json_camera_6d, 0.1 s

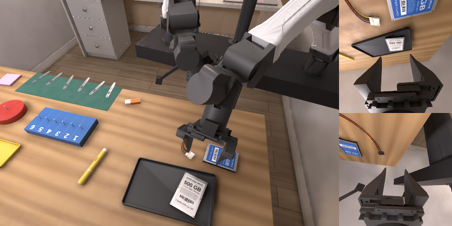R 113 -77 618, 65 55 53, 12 -76 64, 49. L 88 108 470, -26 93 26, 88 34 -32, 75. Camera 530, -2 -66 -75
{"right": {"position": [0.113, -0.077, 0.618], "rotation": [-0.750, 0.357, 0.557, 0.116, -0.758, 0.642], "gripper": 0.049}, "left": {"position": [0.088, 0.108, 0.470], "rotation": [0.384, -0.149, 0.911, 0.885, 0.342, -0.317], "gripper": 0.075}}

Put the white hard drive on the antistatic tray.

{"done": true}
